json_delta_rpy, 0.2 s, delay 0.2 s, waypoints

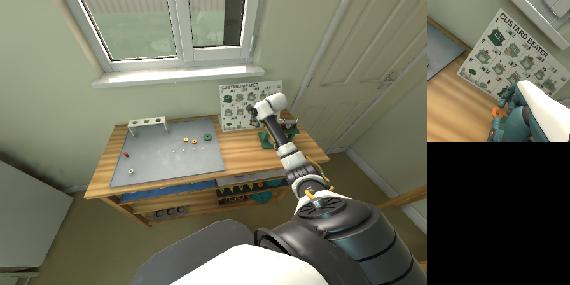R 520 -502 1017, -1 0 -100, 95 -33 -1, 10, tips 17 29 107, 18 63 108, 7 45 65, -10 42 58, -22 41 53. Base. Head -25 48. Camera 63 -39 1542, 60 -28 -74, -42 -91 0

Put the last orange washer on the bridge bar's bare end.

{"arm": {"position": {"x": -45.5, "y": -144.3, "z": 50.0}, "rotation": {"roll": -0.1, "pitch": 0.0, "yaw": -11.7}, "grip": 0.00, "thumb": {"thumb_x": 0.7, "thumb_y": 1.9, "thumb_z": -1.9}, "index": {"index_x": 0.6, "index_y": -3.9, "index_z": -1.6}, "middle": {"middle_x": 0.0, "middle_y": 0.1, "middle_z": 0.0}, "ring": {"ring_x": -0.2, "ring_y": 0.2, "ring_z": -0.3}, "little": {"little_x": 0.3, "little_y": 0.0, "little_z": -0.1}}, "base": {"forward": 0.1, "left": 0.0, "turn_left": 0.0}}
